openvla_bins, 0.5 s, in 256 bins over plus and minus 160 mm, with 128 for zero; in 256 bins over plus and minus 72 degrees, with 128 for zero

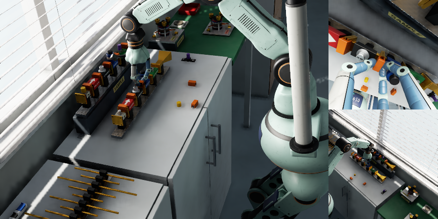R -94 -120 1735, 9 82 57, 36 -56 75, 10, tips 0 -27 146, 6 2 148, -6 2 147. Base. Camera 1002, -9 -81 -58

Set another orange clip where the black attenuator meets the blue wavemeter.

128 128 128 128 128 128 28 128 120 129 141 136 135 116 135 134 128 128 128
